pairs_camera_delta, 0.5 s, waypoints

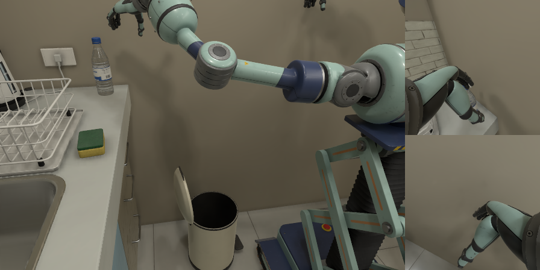R 435 -501 1042, -1 86 51, -17 -51 84, 96, tips 15 -12 123, 21 106 124, 4 106 125, -13 107 122. L -261 -379 951, -18 49 85, 92 39 -3, 72, tips 15 -3 125, 21 -91 126, 4 -90 125, -12 -91 122. Camera 1318, 1 -86 -51

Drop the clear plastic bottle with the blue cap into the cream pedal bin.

R: position x=+0 y=+0 z=+0 | L: position x=-108 y=+16 z=-1 rotation rx=+9.2 ry=-20.4 rz=-5.2 grip=-1 thumb thumb_x=+0 thumb_y=-1 thumb_z=+0 index index_x=+0 index_y=+0 index_z=+0 middle middle_x=+0 middle_y=+1 middle_z=+0 ring ring_x=+0 ring_y=+2 ring_z=+0
